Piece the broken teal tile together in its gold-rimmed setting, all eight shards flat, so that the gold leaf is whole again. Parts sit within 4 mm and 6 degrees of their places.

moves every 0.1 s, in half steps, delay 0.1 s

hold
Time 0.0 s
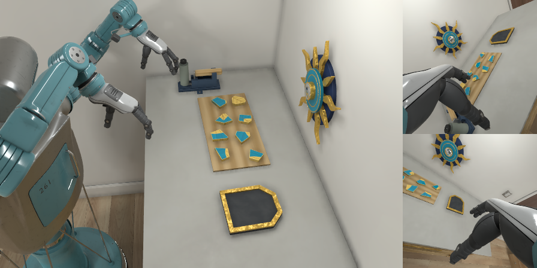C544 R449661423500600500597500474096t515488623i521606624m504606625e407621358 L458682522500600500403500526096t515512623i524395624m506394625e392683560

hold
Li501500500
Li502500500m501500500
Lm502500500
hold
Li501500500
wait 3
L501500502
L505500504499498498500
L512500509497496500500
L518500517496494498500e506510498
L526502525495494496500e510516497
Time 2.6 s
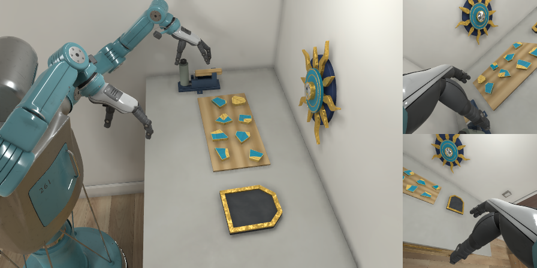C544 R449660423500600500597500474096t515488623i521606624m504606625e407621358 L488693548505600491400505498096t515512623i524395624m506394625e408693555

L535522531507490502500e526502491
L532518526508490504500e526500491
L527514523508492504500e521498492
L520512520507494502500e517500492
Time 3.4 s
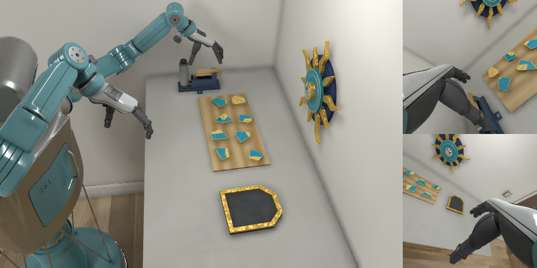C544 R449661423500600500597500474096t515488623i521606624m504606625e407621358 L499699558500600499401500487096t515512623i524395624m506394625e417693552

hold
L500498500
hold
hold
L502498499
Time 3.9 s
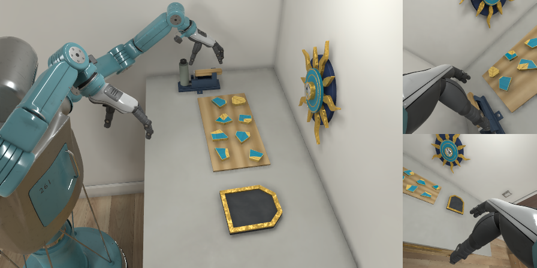C544 R449661423500600500597500474096t515488623i521606624m504606625e407621358 L499700558500600500401500487096t515512623i524395624m506394625e417692552

L505496494502502499500
L509492488
L511490484503504498500e510494497
L514486482503506498500e512492496
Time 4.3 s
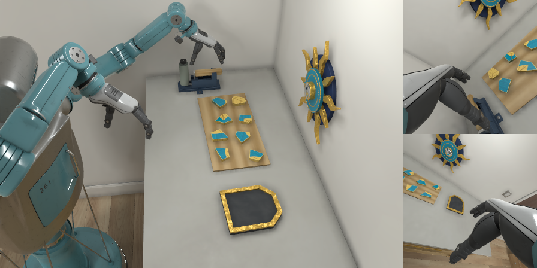C544 R449661423500600500597500474096t515488623i521606624m504606625e407621358 L500698557500600501401500488096t515512623i524395624m506394625e417691552

L516484478503508498500
L518480477505508496500
L518478477505506496500
L518478477505506496500e510474500
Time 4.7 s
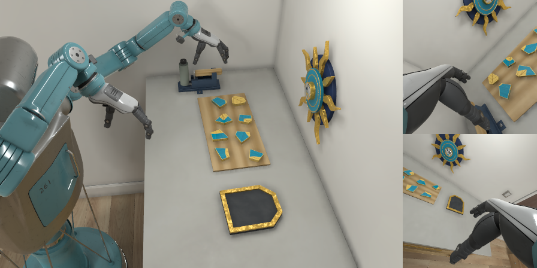C544 R449660423500600500597500474096t515488623i521606624m504606625e407621358 L504695552502600504400503494096t515512623i524395624m506394625e419688552

L516476478506506498500e506472501
L513476480506506498500e504468502
L511478484506506498500e500470503
L507480490506504498500e498468504
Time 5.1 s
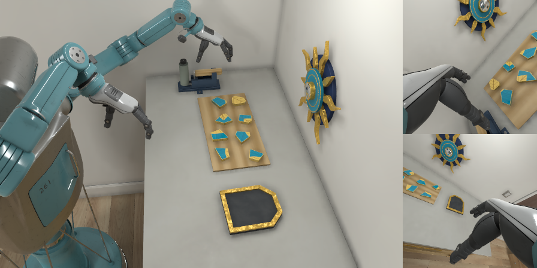C544 R449660423500600500597500474096t515488623i521606624m504606625e407621358 L507689547504599509400504499096t515512623i524395624m506394625e421681552

L503482498506502498500e492472506
L500486503503500498500e486476508
L496492508502498499500e484478509
L494496512e484480509
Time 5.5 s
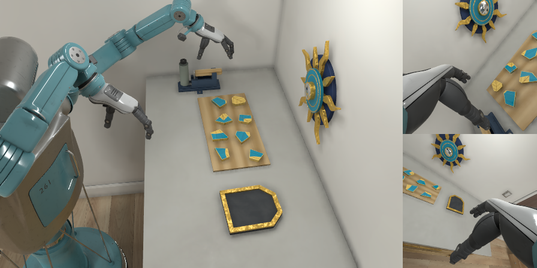C544 R449660423500600500597500474096t515488623i521606624m504606625e407621358 L507686548505599512400506499096t515512623i524395624m506394625e419675553

L492500516500496500500e483484510
L490506520500494500500e480486510
L487512520498494501500e480490510
L486516521497494502500e480494507
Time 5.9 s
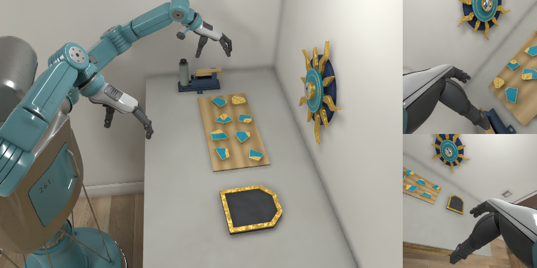C544 R449660423500600500597500474096t515488623i521606624m504606625e407621358 L506687551505599513400505496096t515512623i524395624m506394625e416673554

L486520521495494504500
L486522521494494502500
L486524518491496502500e479502508
L486524515491496502500e483502508
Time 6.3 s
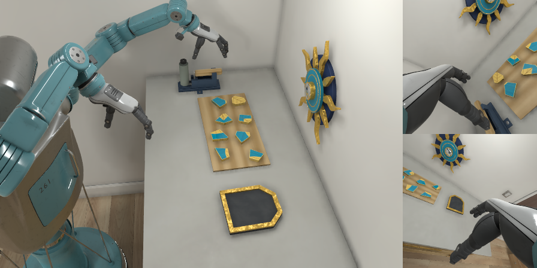C544 R449660423500600500597500474096t515488623i521606624m504606625e407621358 L502692556503600508400503491096t515512623i524395624m506394625e410672557

L490526513492496503500e485500506
L492522509494496502500e485498506
Re500498500 L490522507494496502500e494518502
L494520505494498502500e495520504
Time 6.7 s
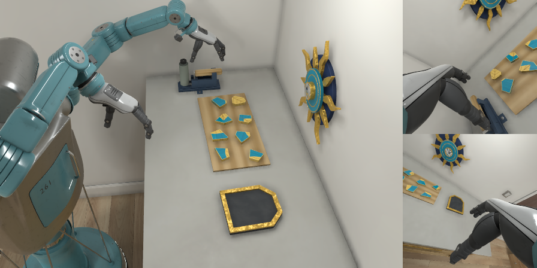C544 R449660423500600500597500474096t515488623i521606624m504606625e407622359 L500697558501600503401501488096t515512623i524395624m506394625e407672557

Re500498500 L497518502494498502500e498520501
L497516502
L498510501
L498506501498500501500
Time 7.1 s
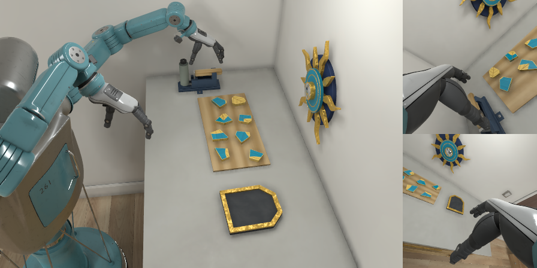C544 R449661423500600500597500474096t515488623i521606624m504606625e407621359 L499699558500600501401500487096t515512623i524395624m506394625e407675558

hold
hold
hold
B500500497
B500500488
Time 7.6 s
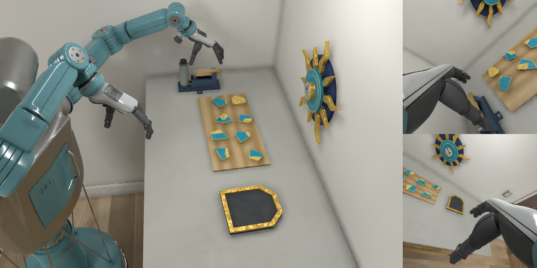C544 R449661423500600500597500474096t515488623i521606624m504606625e407621358 L499700558500600500401500488096t515512623i524395624m506394625e408675557

B500500474
B500500460
B500500448
B500500438
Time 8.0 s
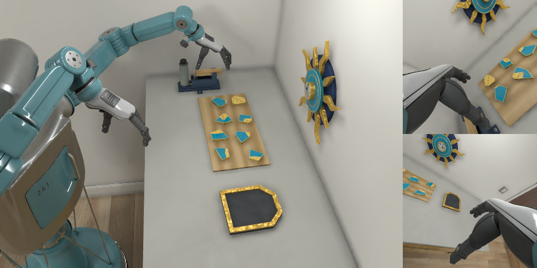C544 R448661413500600500594500465096t515488623i521606624m504606625e398621352 L510700543500600500400500497096t515512623i524395624m506394625e421675550

B500500432
B500500430
B500500430
B500500433
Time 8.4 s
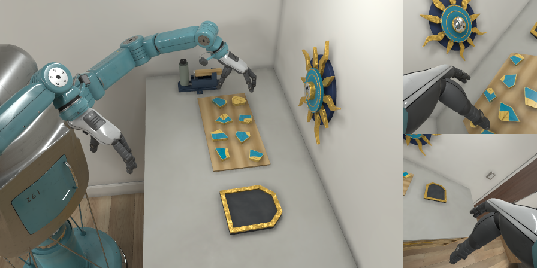C544 R441661393500600500584500446096t515488623i521606624m504606625e379622343 L530700506500600500402500518096t515512623i524395624m506394625e445675531

B500500439
B500500449
L500500500 B500500461
B500500474
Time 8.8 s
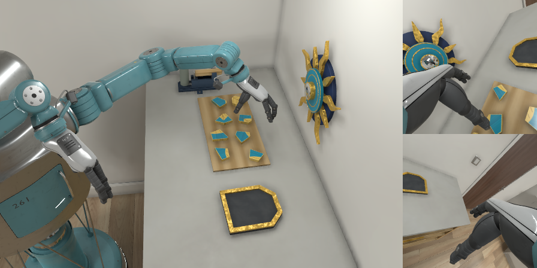C544 R433661376500600500573500432096t515488623i521606624m504606625e364622339 L540700473500600500406499535096t515512623i524395624m506394625e459675514

B500500488
hold
hold
hold
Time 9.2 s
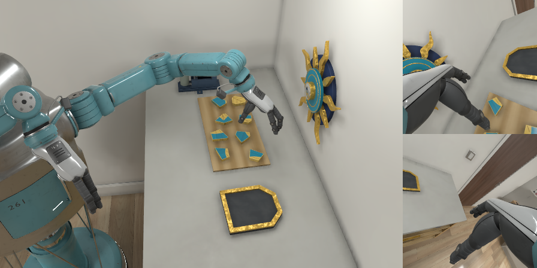C544 R431661374500600500571500430096t515488623i521606624m504606625e362621339 L541700466500600500408500538096t515512623i524395624m506394625e461675511

hold
L500508500t500499500i500504501m500502500
L500520500t500493501i500510501m500507500
L500540497t500488501i500514501m500512500
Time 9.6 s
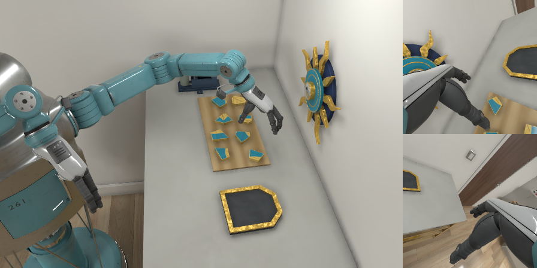C544 R431661374500600500571500430096t515488623i521606624m504606625e362621339 L541701467500600500408500538096t515511623i524397625m506395625e461675512

L500558497t500485501i500512500m500512500
L500582497t500487500i500511500m500512500
L500594497t500488500i500504500m500512500
L500582497t500494500i500504500m500505500
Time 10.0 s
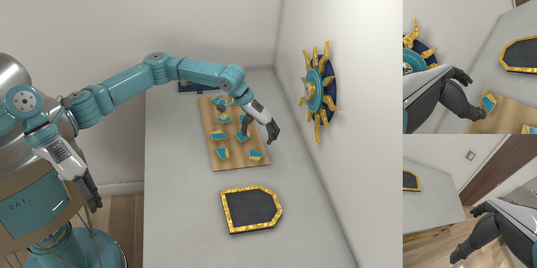C544 R431661374500600500571500430096t515488623i521606624m504606625e362621339 L541715466500600500408499538069t515495624i524413626m506410625e459676513

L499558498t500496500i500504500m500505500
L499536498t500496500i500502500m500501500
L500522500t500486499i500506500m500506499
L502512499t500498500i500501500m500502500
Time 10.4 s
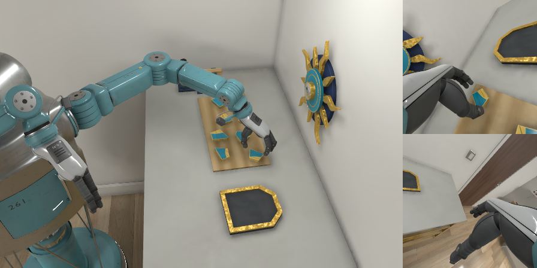C544 R431660374500600500571500430096t515488623i521606624m504606625e362621339 L541726466500600500408500538058t515488624i524416626m506416625e458677514

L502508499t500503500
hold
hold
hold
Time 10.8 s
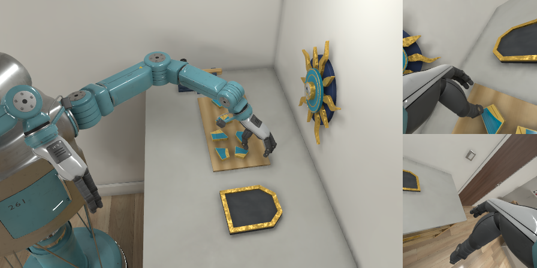C544 R431661374500600500571500430096t515488623i521606624m504606625e362621339 L541728465500600500408500538056t515489624i524418626m506418625e458677514

hold
L488500501
L478500504
L475500506
L478500507
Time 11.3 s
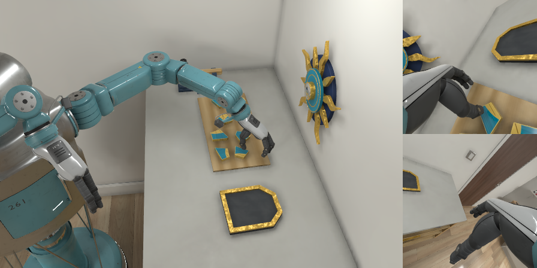C544 R431661374500600500571500430096t515488623i521606624m504606625e362621339 L538728466500600500408500538056t515489624i524418626m506418625e456678516

L484500505
L491500504
hold
hold
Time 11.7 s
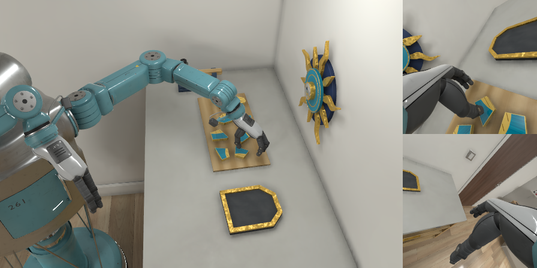C544 R431661374500600500571500430096t515488623i521606624m504606625e362621339 L536728467500600500408500538056t515489624i524418626m506418625e454678518

hold
L497500500500512500500t500499500e500506503
L496500501500526500500t500491499i500504499m500504499
L495500504500538500500t500498500i500502500m500502500
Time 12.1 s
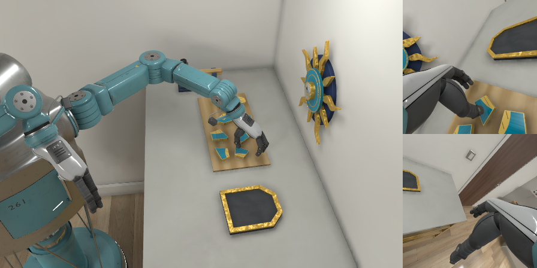C544 R431661374500600500571500430096t515488623i521606624m504606625e362622339 L535728467500600500410500544056t515488624i524418626m506418625e454678518

L494500502500548500500t500493500i500503500m500504500
L491500502500556500500t500502500i500501500m500501500
L491500502500564500500
L492500503500570500500t500503500
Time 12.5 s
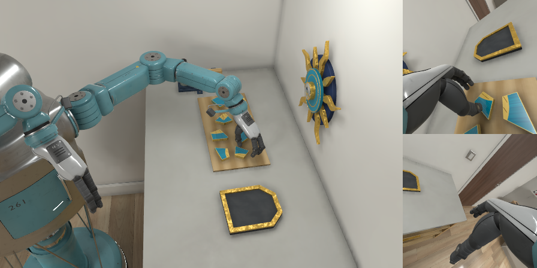C544 R431660374500600500571500430096t515488623i521606624m504606625e362622339 L534728468500600500432500573048t515484624i524421625m506421625e454679518

L491500502500572500500
L490500503500572500500
L490500503500572500500
L490500503500570500500
